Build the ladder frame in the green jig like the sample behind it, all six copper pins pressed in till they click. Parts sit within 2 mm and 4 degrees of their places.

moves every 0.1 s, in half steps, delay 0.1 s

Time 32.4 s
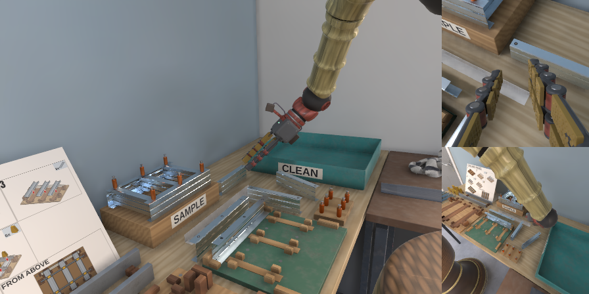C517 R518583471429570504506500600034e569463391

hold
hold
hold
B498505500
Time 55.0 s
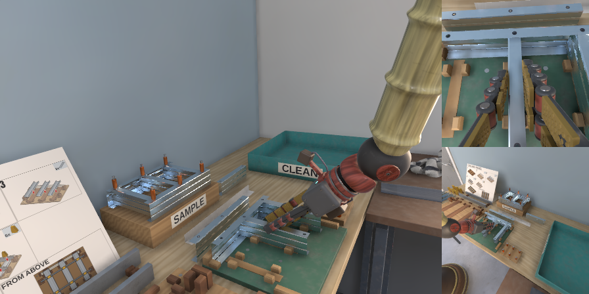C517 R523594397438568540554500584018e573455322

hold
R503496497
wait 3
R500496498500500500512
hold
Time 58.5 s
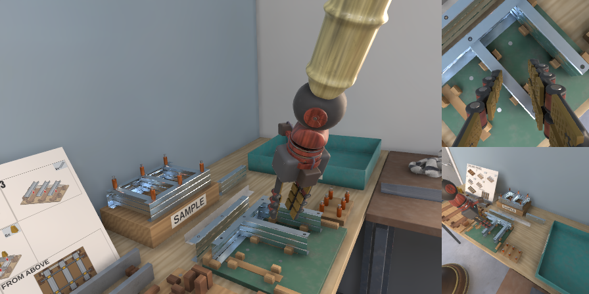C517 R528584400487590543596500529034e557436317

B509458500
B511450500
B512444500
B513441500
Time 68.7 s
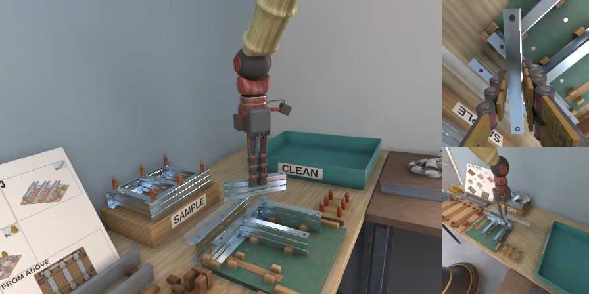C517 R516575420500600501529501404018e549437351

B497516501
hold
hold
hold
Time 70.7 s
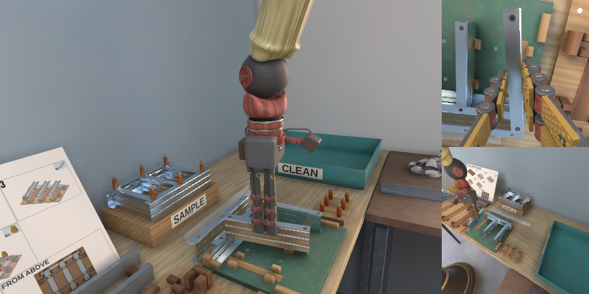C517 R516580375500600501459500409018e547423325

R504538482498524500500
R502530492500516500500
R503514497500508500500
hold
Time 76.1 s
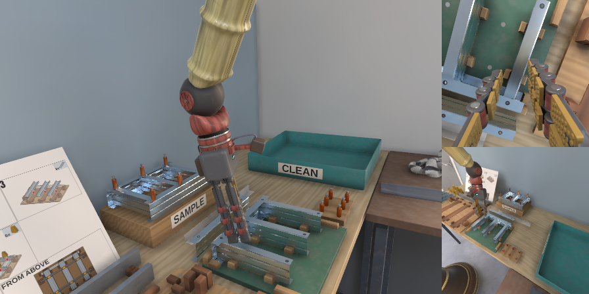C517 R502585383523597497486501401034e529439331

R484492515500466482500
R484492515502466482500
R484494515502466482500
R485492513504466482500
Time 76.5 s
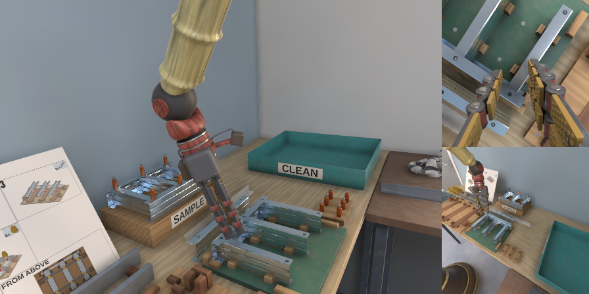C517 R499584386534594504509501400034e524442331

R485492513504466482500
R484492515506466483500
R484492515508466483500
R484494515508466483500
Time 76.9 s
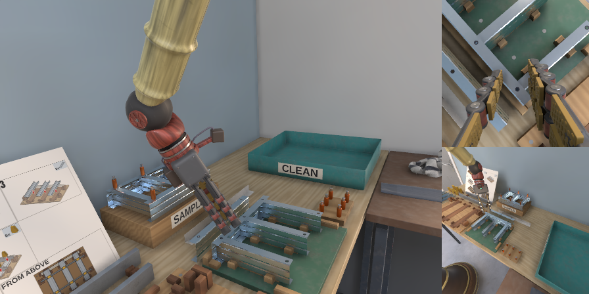C517 R495583390544588516533500406034e517446329

R482492514510466484500
R482492514512466484500
R482490514512466484500
R484490515511466486500
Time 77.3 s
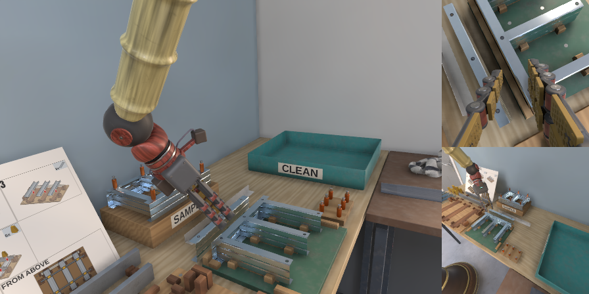C517 R491582394548581533556501417034e512448325

R484492517513466487500
R484492515513466487500
R484492515515468489500
R485490513512472491500
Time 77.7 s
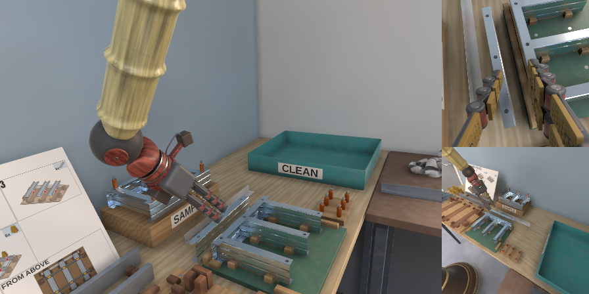C517 R487581398546572552575500434034e508450322

R490494508510478494500
R495494505507486497500
hold
R500496498
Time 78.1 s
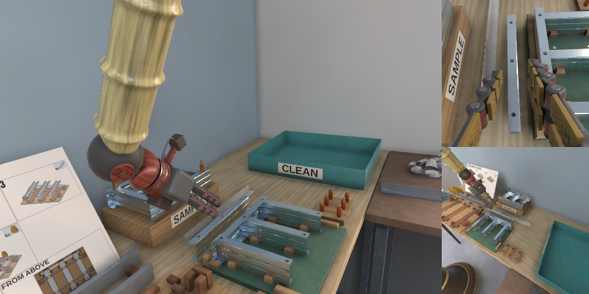C517 R484580400539566564585501447034e507450320

hold
hold
hold
R507512506500500500497
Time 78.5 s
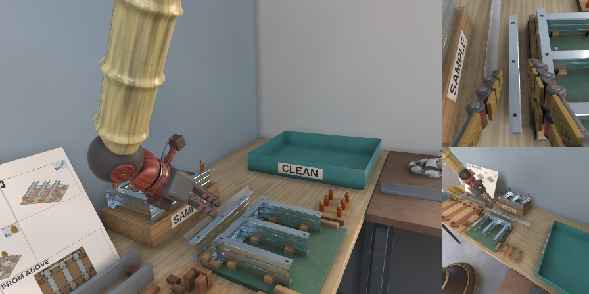C517 R484580400539566564585501447034e507450320

R509530514
R510542519
R510542519500500500500
R511538513
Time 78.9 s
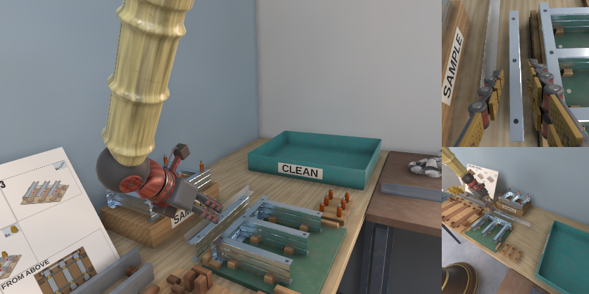C517 R485587404540566564585500447031e506455323

R510530510
R508526508500500500500
R507522506
R506512501
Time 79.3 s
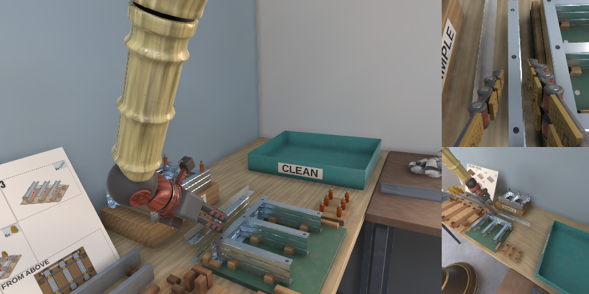C517 R487595406540566564585500447031e505461327

R502500498
hold
hold
hold
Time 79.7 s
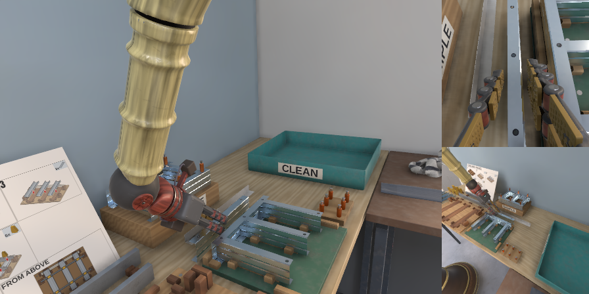C517 R487596407540566564585500447031e504462327

hold
hold
R500496498
hold
hold
hold
R502496498500500500469
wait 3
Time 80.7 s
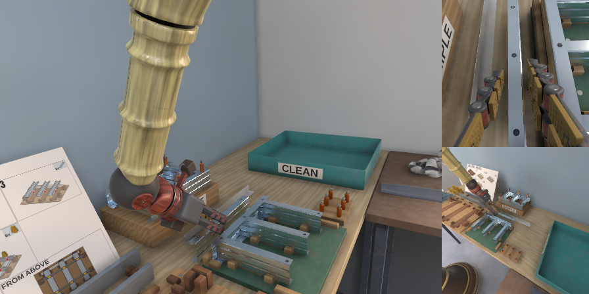C517 R487596407540566564585500447030e504462328

hold
hold
hold
hold
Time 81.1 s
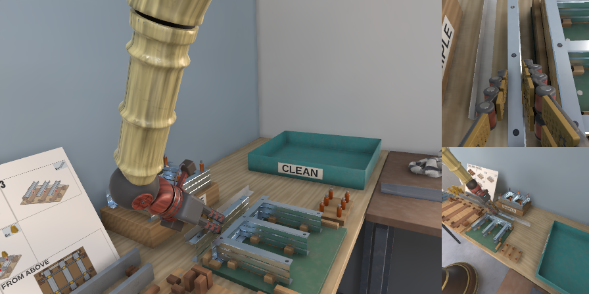C517 R487596407540566564585500447018e504462328

R500482498
R500458498
R501436496
R503424495
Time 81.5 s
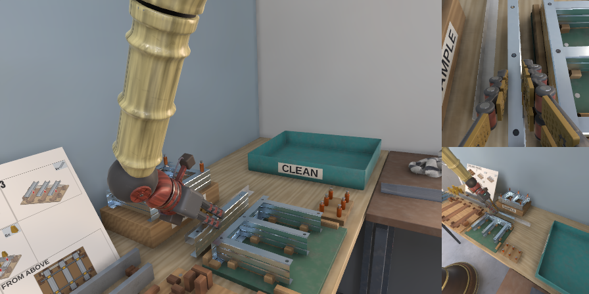C517 R487591407540566564585500447018e505460327

R520426486
R548440470
R572460453
R587476444502502498500
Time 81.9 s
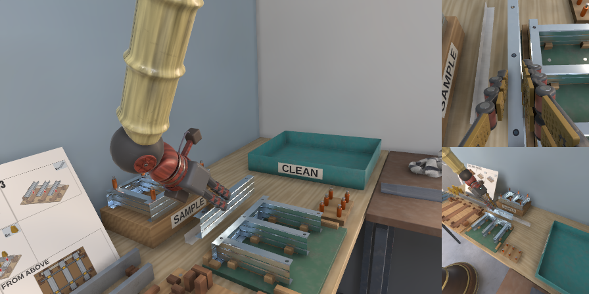C517 R493578403540566564585500447018e512447322

R592486439
R594488439
R593488441
R593488441
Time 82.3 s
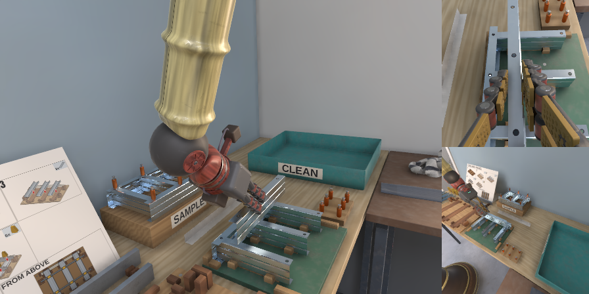C517 R515575389540565564585500447018e522435316

R593490441500504500500
R593494441
R584512447500504498500
R564538461
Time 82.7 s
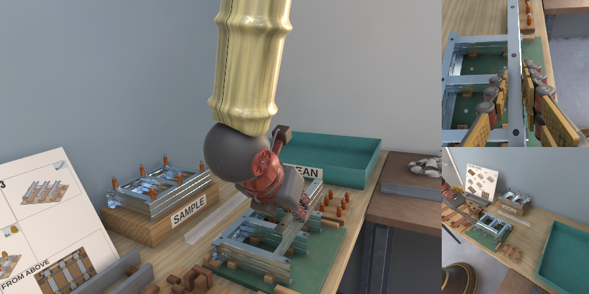C517 R532575378540566564584501446018e527430314

R538554476
R517554489
R505538495
hold
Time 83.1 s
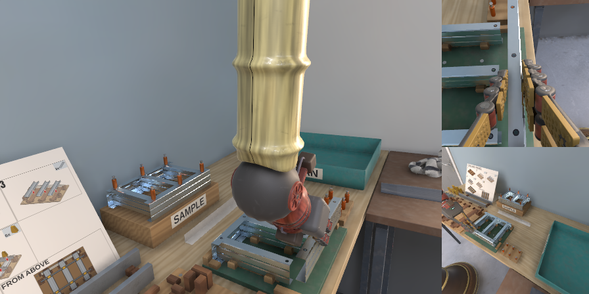C517 R539586374542565563583500445018e524437318

R501498496
hold
hold
R491502504497500503500
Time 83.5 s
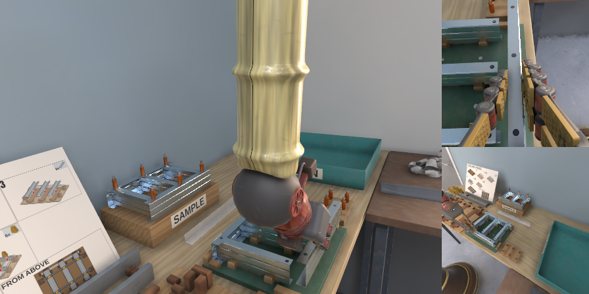C517 R539587374541566563584500445018e523439319

R482508508493500505500
R486512507495500505500
R497514503
R504508501
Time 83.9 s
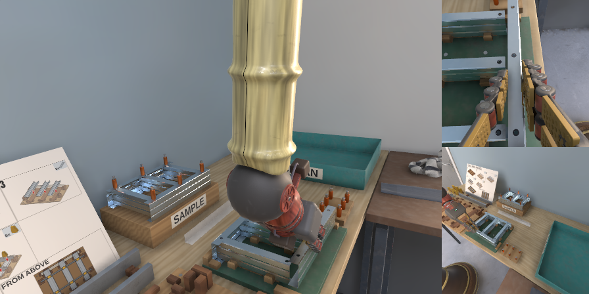C517 R536590376540569561583501445018e523439320

R504504501
R504502499502500498500
R502506498503500497500
R501506496505500497500
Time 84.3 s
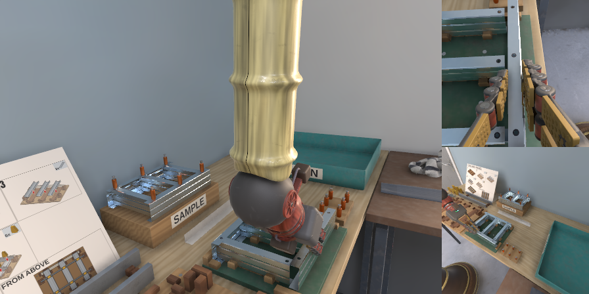C517 R536592376540568562584500445018e522442321

R501506496505500497500
R501506496
R499504496502500498500
hold
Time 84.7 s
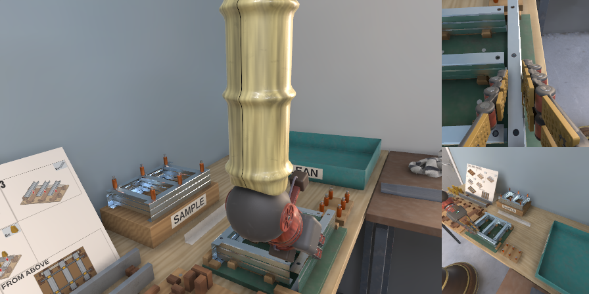C517 R536594376541566563584500445018e519445322

hold
hold
R500498498
R498498500
R493498503
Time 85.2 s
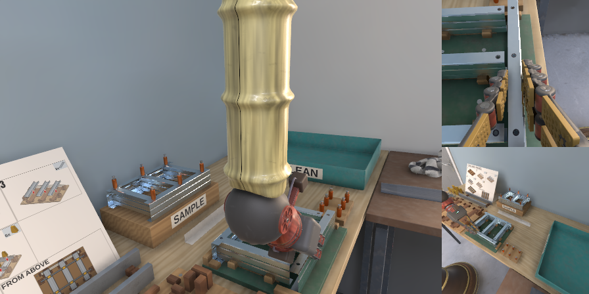C517 R536594376542565563584500445018e519445322

R491498504
R491498504
R491498504
R491498504
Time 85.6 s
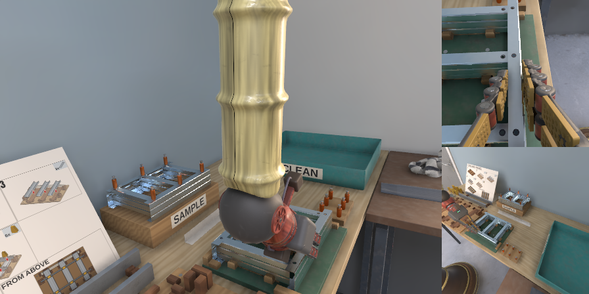C517 R534594377542565563584500445018e518446322

R491498504
R491498504
R491498502
R493498503
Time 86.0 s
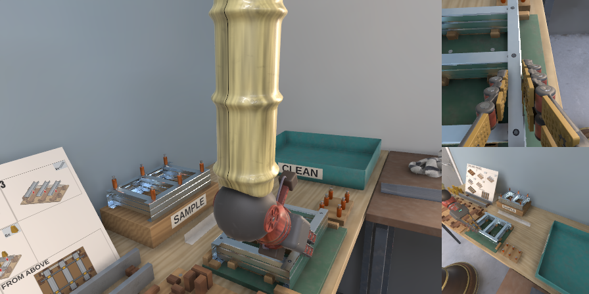C517 R532594378542565563584500445018e518446322

R491498502
R493498503
hold
hold
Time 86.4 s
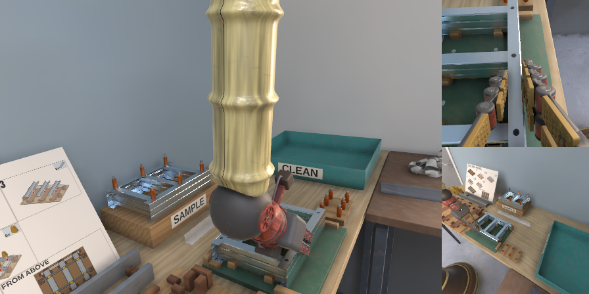C517 R531594379542565563584500445018e518446322

R500496498500500500500
hold
hold
hold
R503496497
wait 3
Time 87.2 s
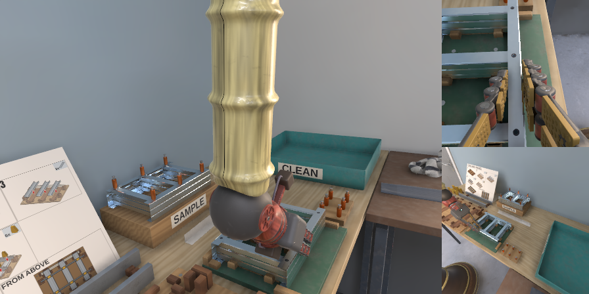C517 R531594379542565563584499445018e518446322

R500496498500500500512
hold
hold
hold
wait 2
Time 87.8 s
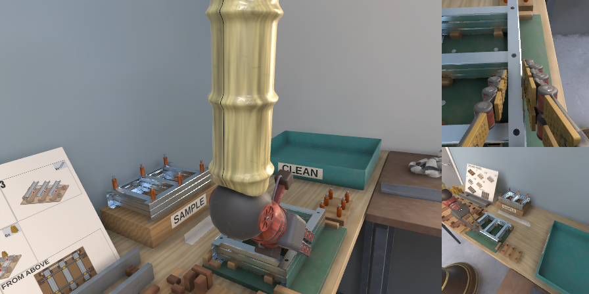C517 R531594379542565563584499445025e518446322

R501492496500500500503
R496470491500502502500
R494452490499504506496
R504458509491514510500
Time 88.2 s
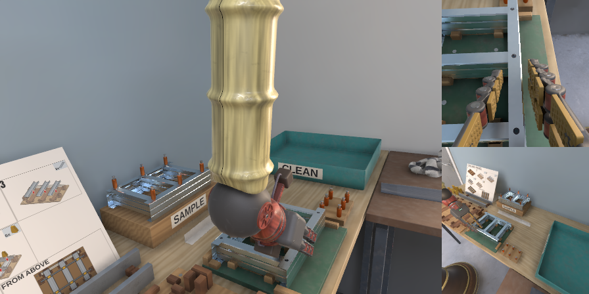C517 R531591378542565563583499445033e518444320

R521476534485524513495
R528490547480530516500
R530494550482530516500
R530496550484530517500
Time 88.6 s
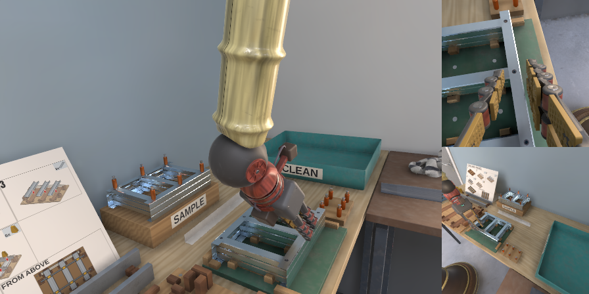C517 R534586384544575550574501433028e528436323

R530496548483530519500
R529494545485530521500
R531494546487528522500
R530494548489528520500
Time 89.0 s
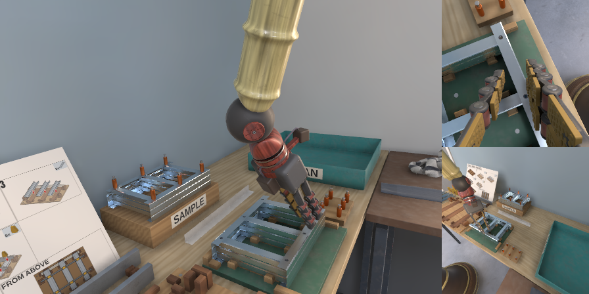C517 R541585396541587528555500416028e542434334

R530494550489530520500
R528496547489530522500
R528494547490528524500
R530494548495528523500
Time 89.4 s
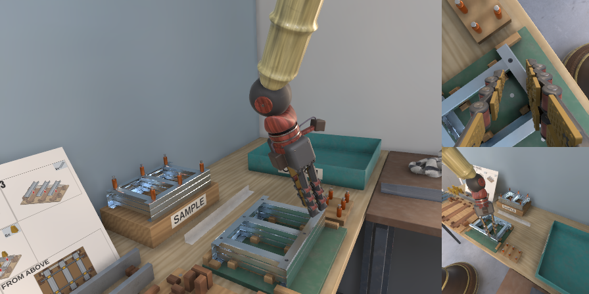C517 R546585406533594513538500407028e549436340

R530494548495530523500
R528496547495530523500
R528494549497530524500
R528494549499528524500
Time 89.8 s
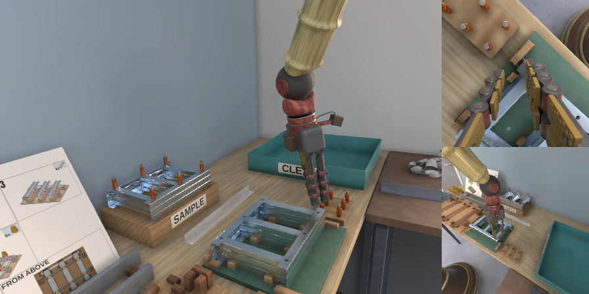C517 R553585418516599502514500401028e562440349

R526494547501526523500
R523494536502522519500
R516494522501516513500
R508496510501508506500
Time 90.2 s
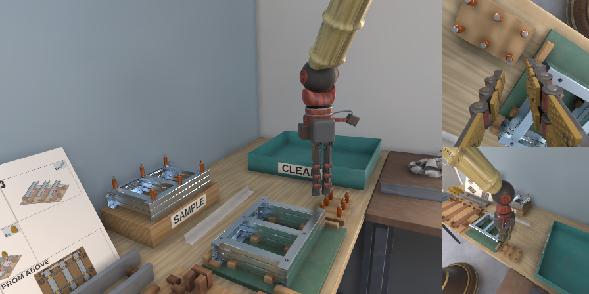C517 R558584427502600500498500400028e569442352

hold
hold
hold
R503496497
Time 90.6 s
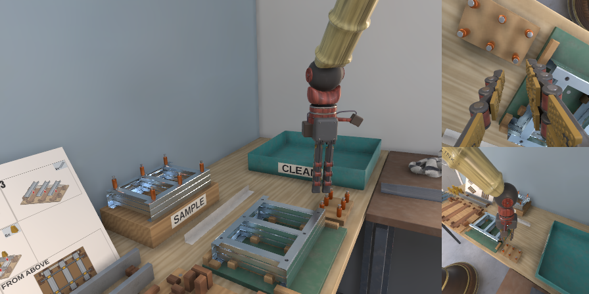C517 R558584428499600500494500400028e570442353

hold
R503496497
R503496495
hold
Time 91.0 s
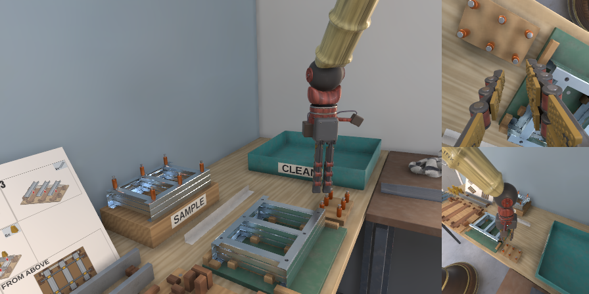C517 R559584428499600500494500400028e571442353

hold
R502500498500500500497
R507518497
R511536496500500500495
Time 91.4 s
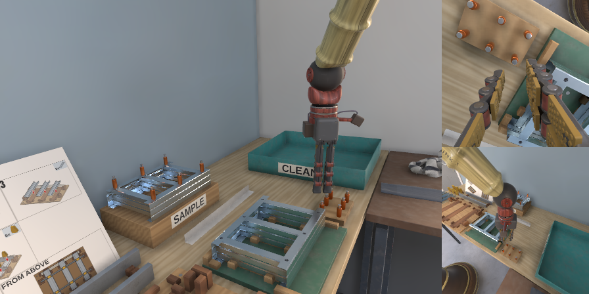C517 R559584428499600500494500400028e571442353

R511544496
R508542500500500498500
R507536497500500498497
R503528497
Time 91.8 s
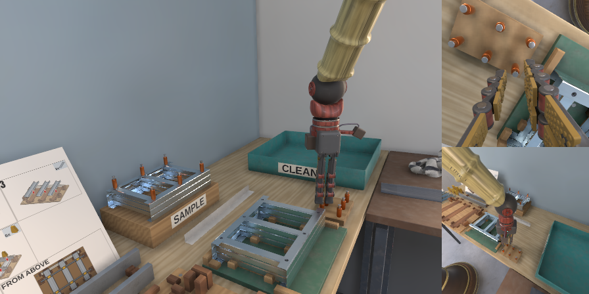C517 R561595428500600500494500400023e571449358

R501514496
hold
hold
hold
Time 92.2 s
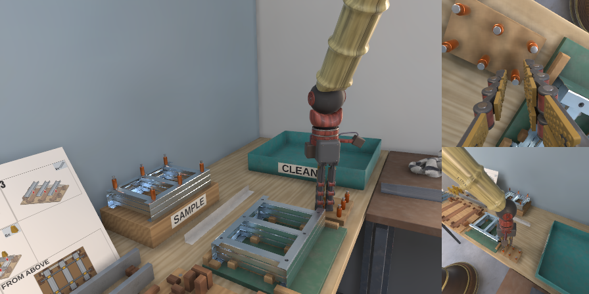C517 R561598428500600500494500400022e571450358

R502496498
hold
R502496500
hold
hold
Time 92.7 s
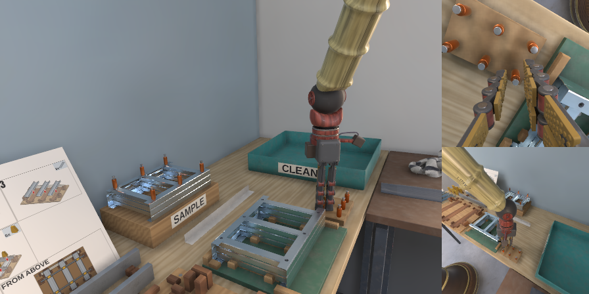C517 R561598428500600500494500400022e571451359

hold
R501496496500500500497
R501496496500500500478
R501496496
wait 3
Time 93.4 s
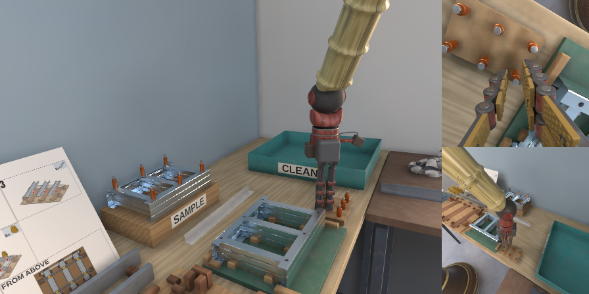C517 R561598428500600500494500400012e571450359

hold
hold
hold
R501492496
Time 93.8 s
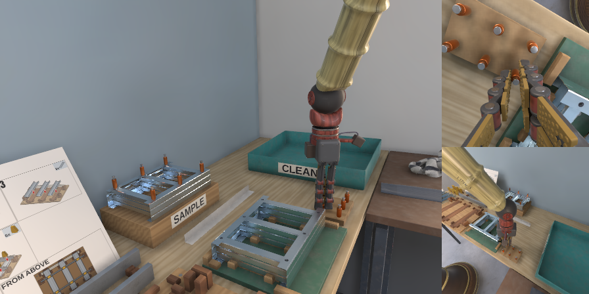C517 R561598428500600500494500400010e571450359

R501472496
R499450494
R492430482
R482426463
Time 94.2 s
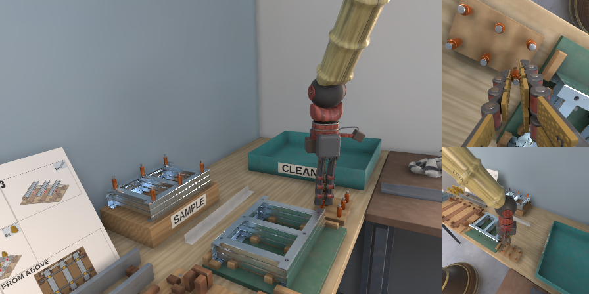C517 R561593428500600500494500400010e571447356

R466436441
R456456424
R450476415
R448486412
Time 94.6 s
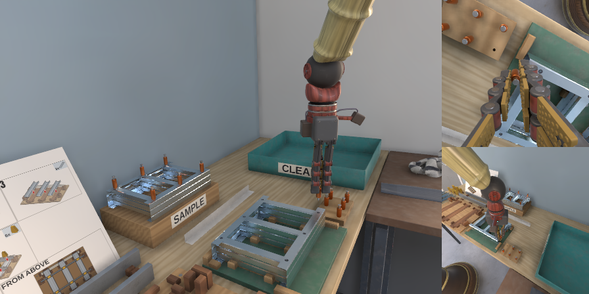C517 R554580416500600501494501400010e568435346

R449492410
R450494413
R452496413
R452496413
